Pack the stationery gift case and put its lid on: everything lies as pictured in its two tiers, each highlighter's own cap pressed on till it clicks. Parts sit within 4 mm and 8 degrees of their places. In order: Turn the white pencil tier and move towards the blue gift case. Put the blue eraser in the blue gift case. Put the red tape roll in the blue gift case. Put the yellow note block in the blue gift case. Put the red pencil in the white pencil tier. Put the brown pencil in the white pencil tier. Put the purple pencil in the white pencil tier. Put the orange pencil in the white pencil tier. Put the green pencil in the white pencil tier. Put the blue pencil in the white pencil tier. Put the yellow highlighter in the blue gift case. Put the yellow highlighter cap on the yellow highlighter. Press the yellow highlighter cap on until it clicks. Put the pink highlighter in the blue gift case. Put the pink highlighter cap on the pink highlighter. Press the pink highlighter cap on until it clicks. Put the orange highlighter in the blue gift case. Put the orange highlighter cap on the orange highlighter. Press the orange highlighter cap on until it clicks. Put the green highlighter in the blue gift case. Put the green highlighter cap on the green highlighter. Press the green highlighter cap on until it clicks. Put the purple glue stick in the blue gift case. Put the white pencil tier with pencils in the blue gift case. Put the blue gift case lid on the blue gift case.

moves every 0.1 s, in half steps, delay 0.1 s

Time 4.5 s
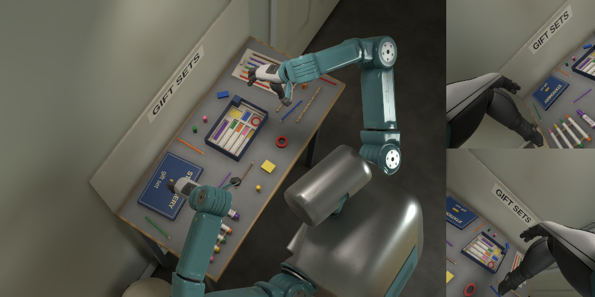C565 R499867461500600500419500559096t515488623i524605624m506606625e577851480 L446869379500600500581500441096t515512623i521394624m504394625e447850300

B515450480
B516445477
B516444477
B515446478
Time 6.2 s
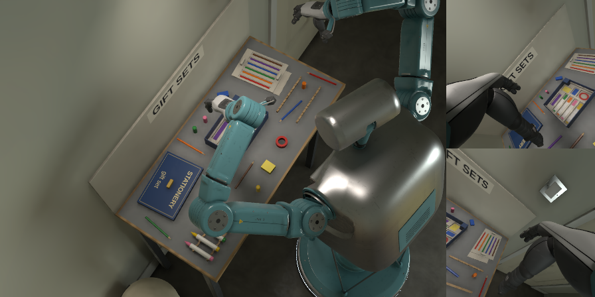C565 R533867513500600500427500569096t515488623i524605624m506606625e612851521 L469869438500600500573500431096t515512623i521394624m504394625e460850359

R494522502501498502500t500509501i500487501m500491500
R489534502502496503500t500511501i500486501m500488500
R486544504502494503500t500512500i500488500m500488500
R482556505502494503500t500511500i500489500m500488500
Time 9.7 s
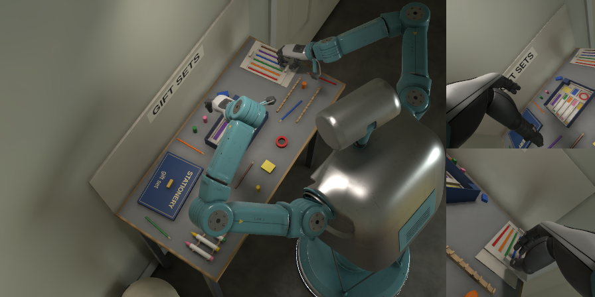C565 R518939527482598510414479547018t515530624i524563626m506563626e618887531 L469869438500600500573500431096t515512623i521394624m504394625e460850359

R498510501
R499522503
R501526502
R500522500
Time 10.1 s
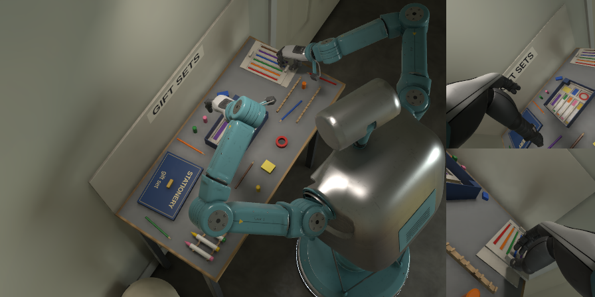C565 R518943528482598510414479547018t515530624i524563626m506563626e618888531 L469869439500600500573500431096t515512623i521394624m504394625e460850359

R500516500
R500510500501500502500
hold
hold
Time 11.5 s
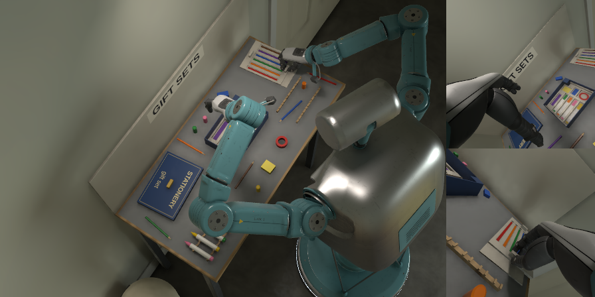C565 R518945528481598510415478547005t515535625i524554627m506555626e618890531 L469869438500600500573500431096t515512623i521394624m504394625e460849359

Rt503525490i497490495m499491495
Rt503526489i497488495m499490494
Ri497487495m499489494
R500494500t503524490
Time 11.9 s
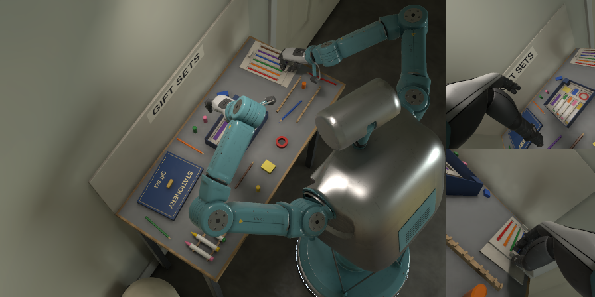C565 R518945528481598510414479547003t515537624i524554626m506555625e618890531 L469869439500600500573500431096t515512623i521394624m504394625e460850359

R500488500
R500482500e500484500
R500480500500498500500
R501478502500490500500
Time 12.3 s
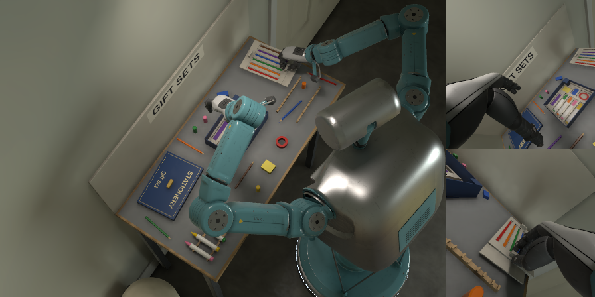C565 R518943528481598510414479547002t515537624i524554626m506555625e618887531 L469869439500600500573500431096t515512623i521394624m504394625e460850359

R502480503500482500500
R503486505500470500500
R503492505500460500500
R502494506500452500500
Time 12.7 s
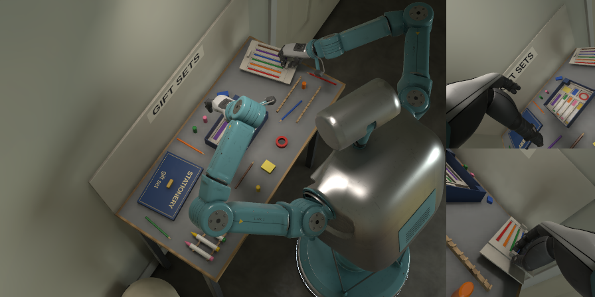C565 R519939528480598508409479536002t515537624i524554626m506555625e621886530 L469869438500600500573500431096t515512623i521394624m504394625e460850359

R498494508500448500500
R495494511500448500500
R492496510500450500500
R488498508500450500500
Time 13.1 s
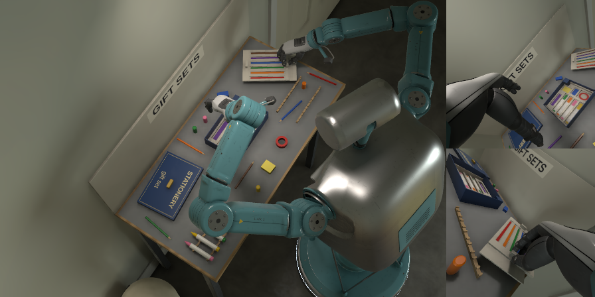C565 R518938529479598500402479501002t515537624i524554626m506555625e623883530 L469869438500600500573500431096t515512623i521394624m504394625e460850359

R486500507501448502500
R483502507501446502500
R482502505500446500500
R478502503500446500500e427516505
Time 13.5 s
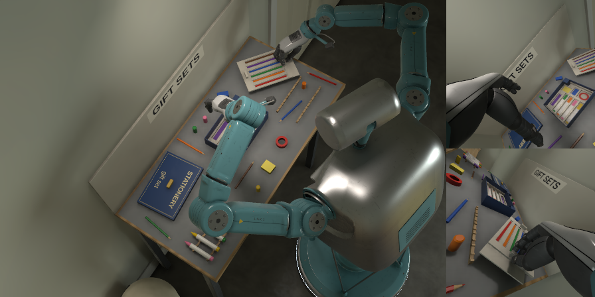C565 R515938531480598493408479466002t515537624i524554626m506555625e615888531 L469869439500600500573500431096t515512623i521394624m504394625e460850359

R474504501500446500500e416512500
R472506502501448502500e413512495
R474508501501450502500
R477510498500460500500
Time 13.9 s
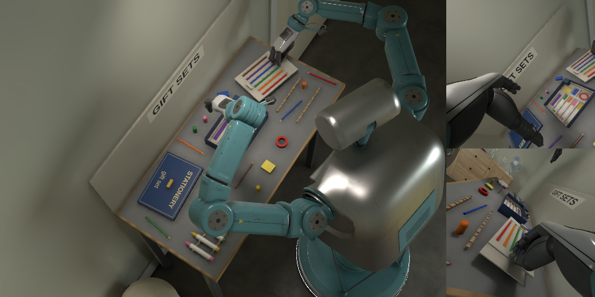C565 R510939531485598485432478430002t515537624i524554626m506555625e594892531 L469869438500600500573500431096t515512623i521394624m504394625e460850360

R482510498502470499500
R490510499502482499500
R496508501500490500500
R497506499500496500500
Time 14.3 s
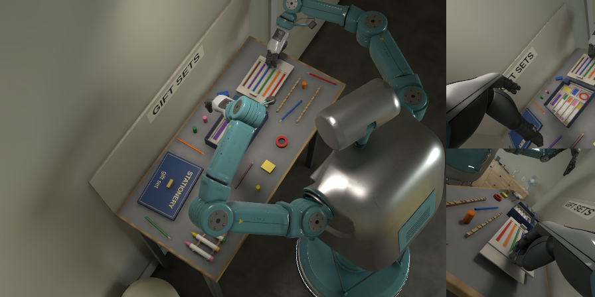C565 R507941531488598483446479418002t515537624i524554626m506555625e585893529 L469869438500600500573500431096t515512623i521394624m504394625e460850360

hold
R500500500
hold
hold
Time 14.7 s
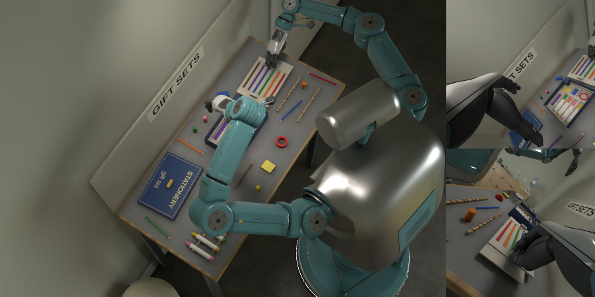C565 R506942531488598482448479418002t515537624i524554626m506555625e583894528 L469869439500600500573500431096t515512623i521394624m504394625e460850360

hold
R500504500500502500500
R500510500497504499500
R499512498497504499500t504524490
R497510499497504499500
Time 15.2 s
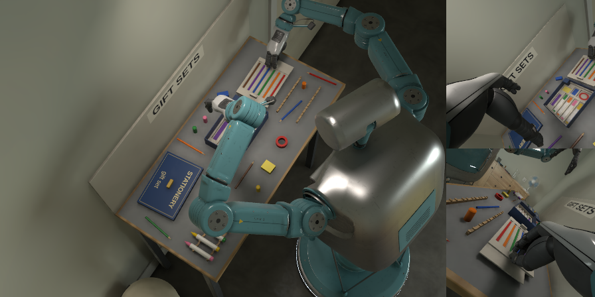C565 R506943531488598482446478419002t515537624i524554626m506555625e584894528 L469869438500600500573500431096t515512623i521394624m504394625e460850360

R497510499
R500508500
R500506500
hold
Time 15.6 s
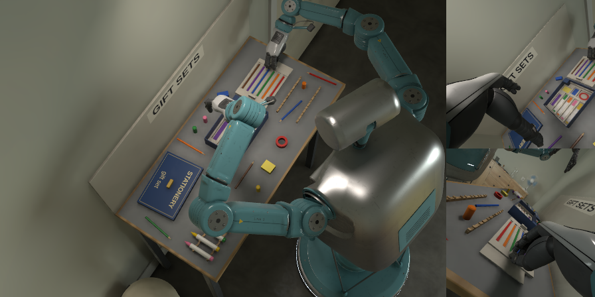C565 R506945531488597481445478420002t515537624i524554626m506555625e583896528 L469869439500600500573500431096t515512623i521394624m504394625e460850360

R500502500
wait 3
Rt502513496i498493498m499494498
Rt499500500i500499500m500499500
Rt500499500i500501500m500501500
Rt500499500i500502500m500502500
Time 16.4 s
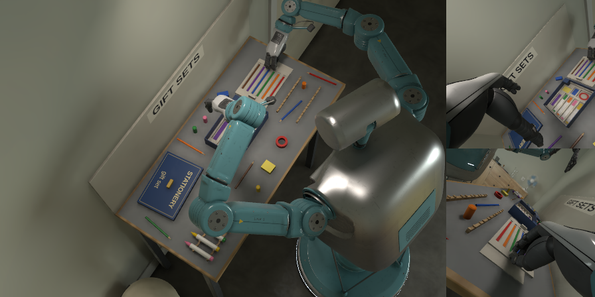C565 R506945531488597481445478420005t515535625i525555626m506556626e583896528 L469869438500600500573500431096t515512623i521394624m504394625e460850360

Rt500499499i500502499m500502499
Rt500498499i500503499m500503499
Rt500494500i500507500m500505500
Rt500495500i500506500
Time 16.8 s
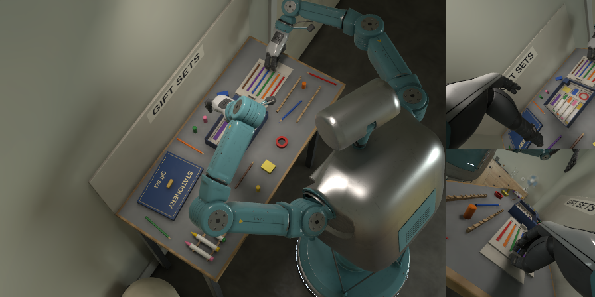C565 R506945531488597481445478420009t515534624i524558625m506558625e583896528 L469869438500600500573500431096t515512623i521394624m504394625e460850360

Rt501498500m500503500
Ri499501500
R500494500
R500482500t500501501
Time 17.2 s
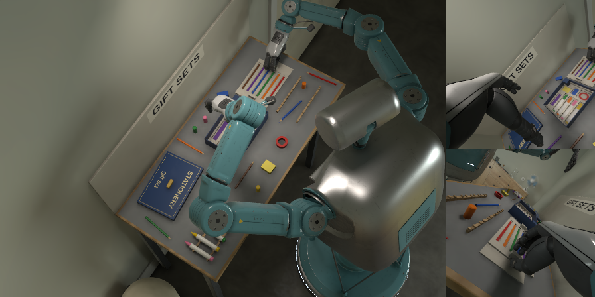C565 R506945531488597481445478420017t515531624i524563626m506562625e583896528 L469869438500600500573500431096t515512623i521394624m504394625e460850360

R500466500
R502454499
R500452500
R500458500e503474501
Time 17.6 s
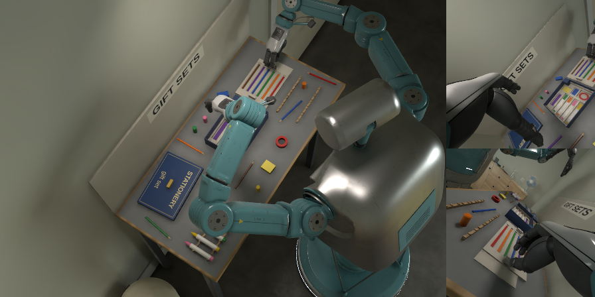C565 R506938530488597481445478420016t515531625i523563626m506562625e584893529 L469869438500600500573500431096t515512623i521394624m504394625e460850360

R500472500
R500486500
hold
hold
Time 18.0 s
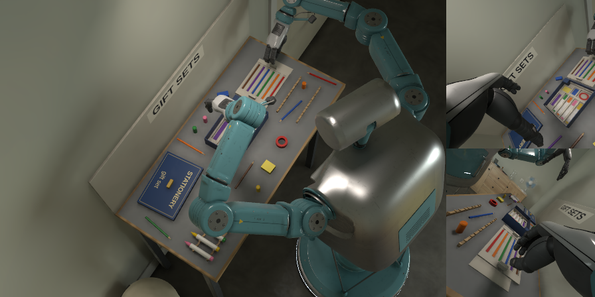C565 R506933531488597481445478420016t515531625i523563626m506562625e584890529 L469869439500600500573500431096t515512623i521394624m504394625e460850359

hold
Rt500495501i500506502m500497498
Rt499482502i498520503m499486486
Rt500468501i498534501m499480467
Rt500463498i494535497m500485456
Rt500472496i494524495m501495465
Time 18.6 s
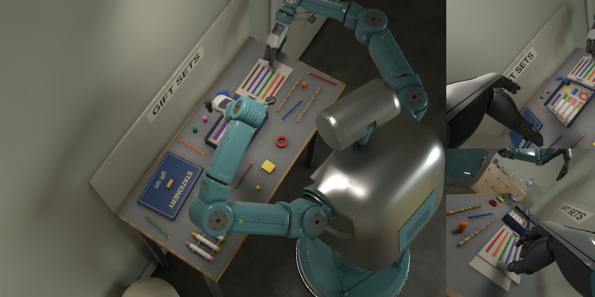C565 R506933530488597481445478420034t515516627i522582629m505548610e584890529 L469869438500600500573500431096t515512623i521394624m504394625e460850359

Ri494511496
Rt500494498m500501494
hold
Rm500500499
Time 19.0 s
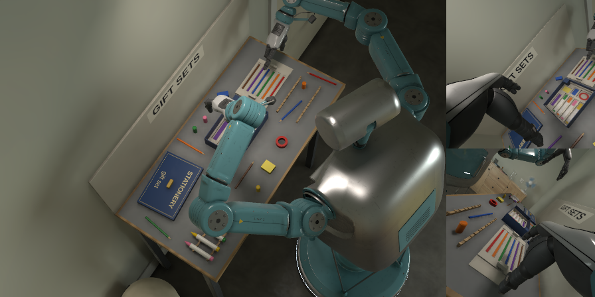C565 R506933530488597481445478420071t515489623i515605624m506543575e584890529 L469869438500600500573500431096t515512623i521394624m504394625e460850359

B499501502
B495503511
B489505525
B483508539
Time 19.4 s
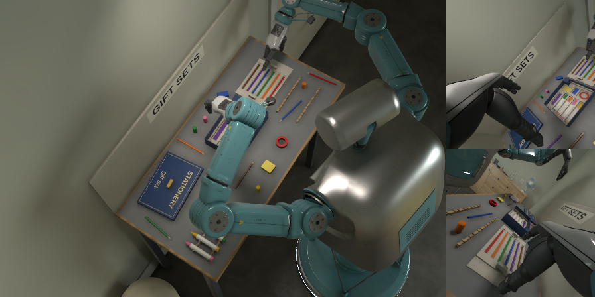C565 R505933529489597481446478419071t515488623i515606624m506543575e583890528 L469870437500600500574500432096t515512623i521394624m504394625e460850357

B477510551
B473512561
B470513568
B468513571
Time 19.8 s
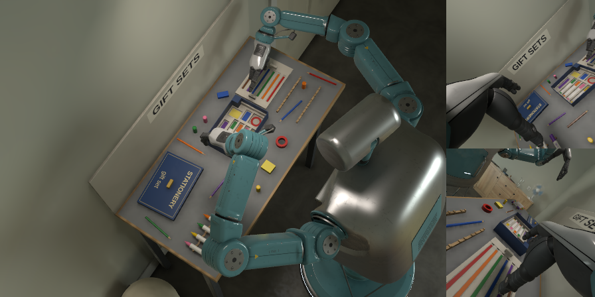C565 R487933501492597479461478411071t515488623i515606623m506543575e561890512 L468869404500600500584500446096t515512623i521394624m504394625e476850319

B468513571
B469513569
B472512563
B476510554
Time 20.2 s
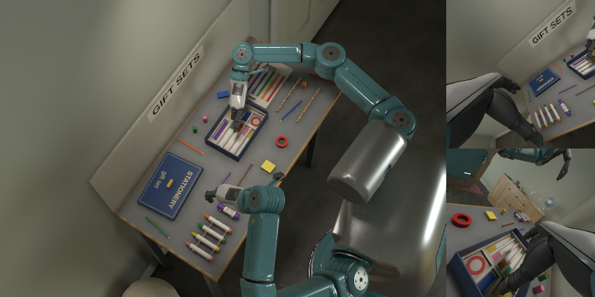C565 R473933463497597478481478404071t515488623i515606623m506543575e543890490 L475869364500600500594500466096t515512623i521394624m504394625e500850284

B481508543
B487506531
B494503516
hold
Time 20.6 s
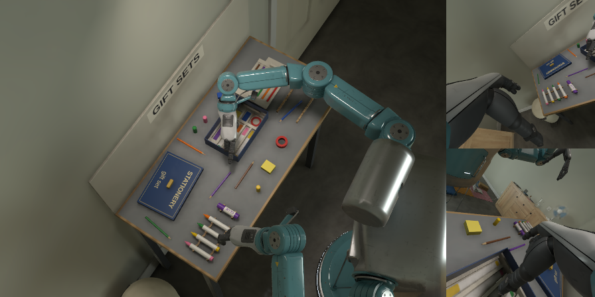C565 R469932443499598478492478403071t515488623i515606623m506543575e537890480 L482869344500600500597500477096t515512623i521394624m504394625e513850271

hold
hold
hold
hold
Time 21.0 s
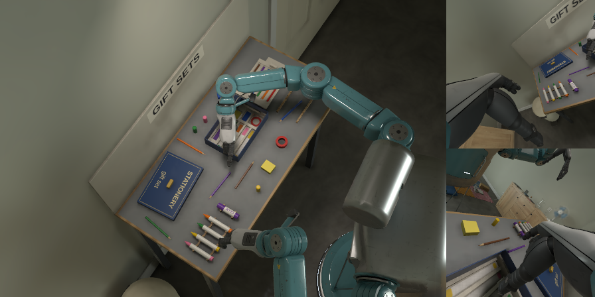C565 R468933442499597478493478403071t515488623i515606623m506543575e536890480 L482869344500600500597500477096t515512623i521394624m504394625e514850271

hold
hold
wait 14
R500498507500510500500t500506502i500494502
R498498516502520499500t500513502i500486502
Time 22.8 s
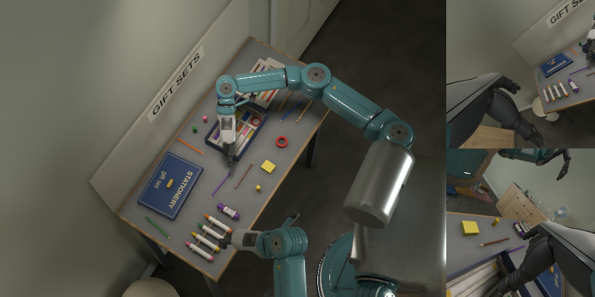C565 R468933442500597478493478403071t515488623i515606623m506543575e536890480 L482869343500600500597500477096t515512623i521394624m504394625e514850270

R498496523503530501500t500516501i500483501
R497496531503542501500i500487500
R497496538504554499500t500509500i500490500
R497496545503562498500t500510500i500488500e560478544
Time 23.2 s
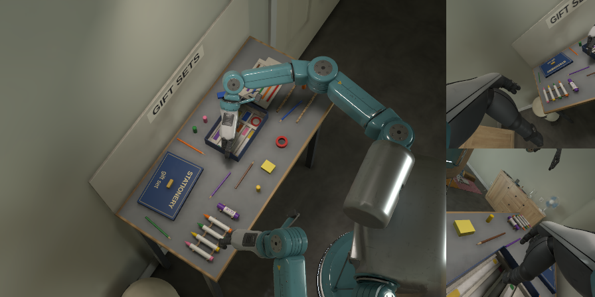C565 R467932447494598481467480408046t515504624i515588625m506543575e546888489 L482869343500600500597500477096t515512623i521394624m504394625e514850270

R495494547503566498500t500514500i500488500
R494494549503568498500i500488500
R493496548503568498500t500509500i500495500
R492496549502568496500t500507500i500495500
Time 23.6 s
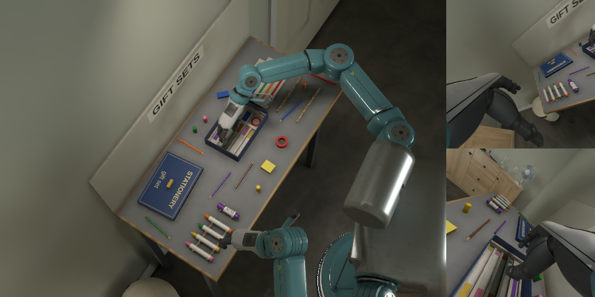C565 R466931458489599488427484433026t515517625i515574625m506543574e558883495 L482869343500600500597500477096t515512623i521394624m504394625e514850270

R493496548502568496500t500503499i500494499m500500499e526456507
R493498548501568494500t501500500i500498500m500501500e517454501
R493498550501568494500t500502500i500498500e508464497
R491500552501570494500t501511498i501491498m500500498e498474494
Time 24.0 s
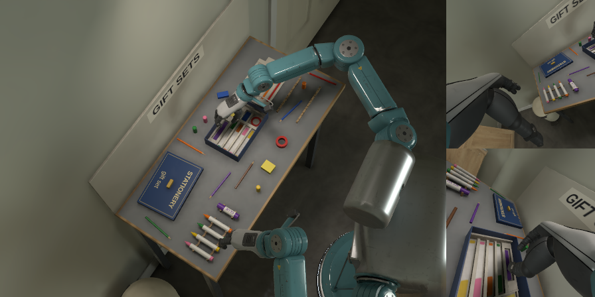C565 R464931468488599496404487475020t515521624i515570625m506544574e562875496 L482869343500600500597500477096t515512623i521394624m504394625e514850270

R490500550501570494500t500501500i499500500m500500501e488476489
R492500549501570494500t500499500m500500501e481482486
R492502549499570496500i499505501m500500501e475484483
R491506552498570494500
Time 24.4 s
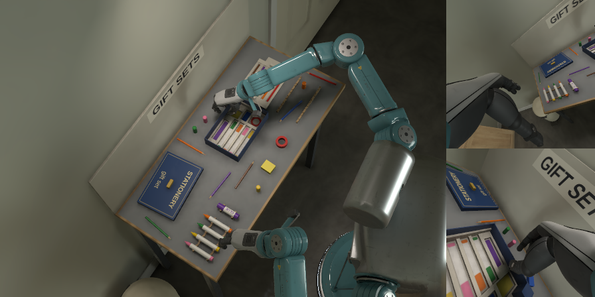C565 R463931478491600501402491519016t515525624i515568625m506544574e560871494 L482869343500600500597500477096t515512623i521394624m504394625e514849270

R491504552497570495500i500501500
R492506549498568497500
R492510549498568497500e455514475
R490514550497568495500e451518470
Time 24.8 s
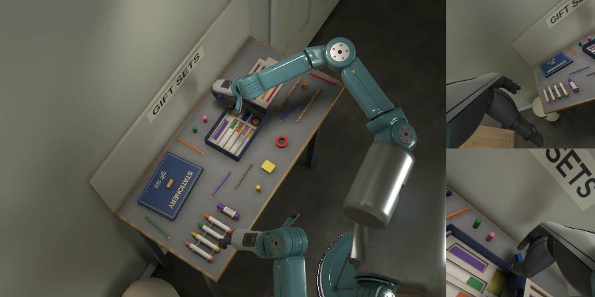C565 R461932489496600503423495564019t515523624i515570625m506544574e553870490 L482869343500600500597500477096t515512623i521394624m504394625e514850270

R493520550495568496500e445518464
R492524546496562498500e448518462
R494530538499550498500
R497534528499536498500
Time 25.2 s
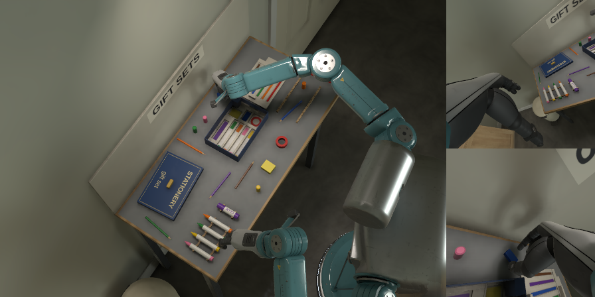C565 R460936499499600500462499593019t515523624i515570625m506544574e542874483 L482869343500600500597500477096t515512623i521394624m504394625e514850270

R498528516500522500500
R499518506
R498508501500502500500
hold
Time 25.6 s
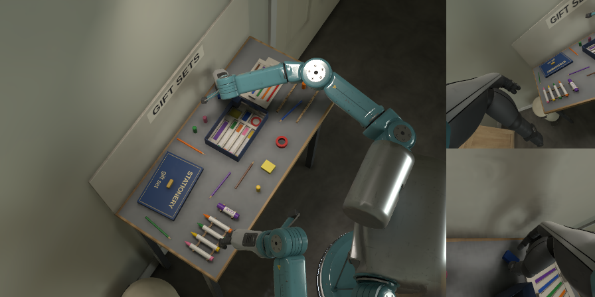C565 R459941503500600500480500598019t515523624i515570625m506544574e537878479 L482869343500600500597500477096t515512623i521394624m504394625e514850270

hold
hold
R500510500
R498520501
R498524501
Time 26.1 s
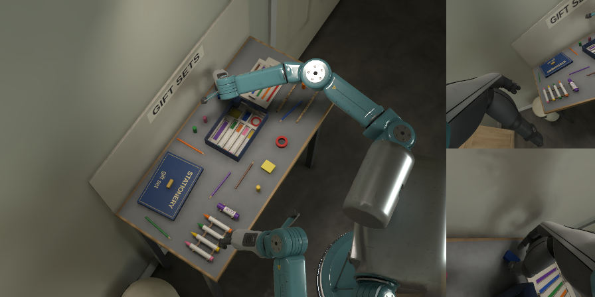C565 R459942503500600500480500598019t515523624i515570625m506544574e537879479 L482869343500600500597500477096t515512623i521394624m504394625e514850270

R500520500
R500514500
R500508500
R500504500
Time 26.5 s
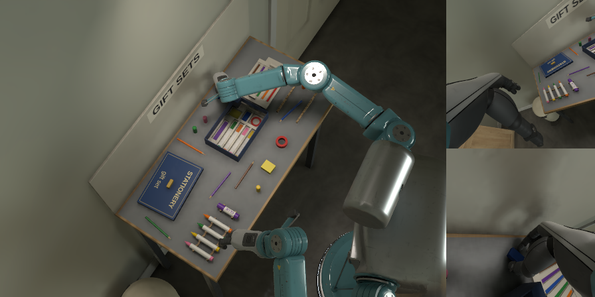C565 R459947503500600500480500598019t515523624i515570625m506544574e536881478 L482869343500600500597500477096t515512623i521394624m504394625e514850270

hold
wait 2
Rt500505500i500495500
hold
hold
